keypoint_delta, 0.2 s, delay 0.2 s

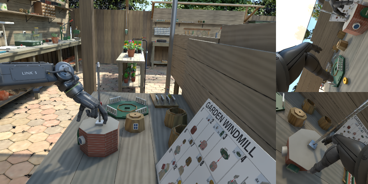R -162 329 656, -1 100 0, 100 1 0, 81, tips 12 -11 103, 20 89 104, 5 90 105, -8 34 55, -18 32 50. L -319 304 939, 69 67 27, -72 59 37, 81, tips 12 11 103, 20 -89 104, 5 -89 105, -8 -34 55, -18 -33 50. Base. Camera 462, 1 31 95, 100 -4 0

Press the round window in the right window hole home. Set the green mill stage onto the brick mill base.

R500500500501500500501500500t500500500i500500499m500500500r500500500l500500500 L507492587511506472506487500t500500500i500500500m500500500r500500500l500500500
